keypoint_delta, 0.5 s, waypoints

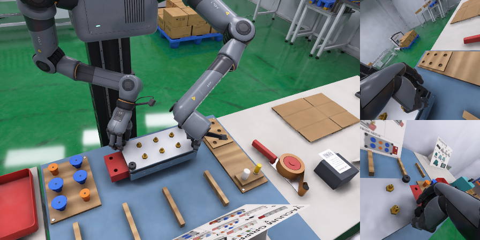R -152 721 627, 2 100 -1, -40 0 -92, 36, tips 17 20 124, 26 72 124, 6 73 124, -13 40 67. L 127 720 642, 1 100 -1, -6 -1 -100, 36, tips 17 -21 123, 26 -73 125, 6 -73 124, -13 -40 67. Base. Camera 821, 6 68 73, 100 -9 0

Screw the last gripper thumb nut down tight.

R499500501441500490555500517t500501500i500500500m500500500r500500499 L499500502553500531447500472t500500500i500500500m500500500r500500500 B500500500
